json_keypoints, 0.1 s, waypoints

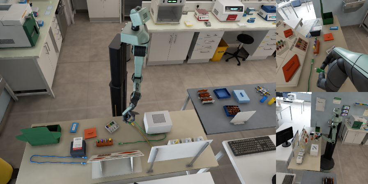R 133 -414 175, 45 -52 -72, -89 -20 -42, 3, tips 21 37 129, 25 64 132, 8 54 76, -14 52 67. Base. Camera 352 -1231 1571, -13 65 -75, 96 27 6
{"arm": {"points": [78.4, -351.1, 261.7, 143.1, -411.4, 179.8, 122.8, -415.8, 170.2], "thumb": [20.6, 37.1, 129.2], "index": [24.7, 64.4, 132.4], "middle": [8.2, 53.8, 75.6], "ring": [-14.2, 52.1, 66.7]}, "base": [0.0, 0.0, 0.000]}

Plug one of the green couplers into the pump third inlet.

{"arm": {"points": [118.6, -346.6, 261.8, 184.0, -404.9, 179.2, 166.4, -409.2, 170.7], "thumb": [22.4, 44.5, 125.8], "index": [26.8, 52.4, 125.2], "middle": [8.2, 53.9, 75.5]}, "base": [-22.3, 0.5, -0.050]}
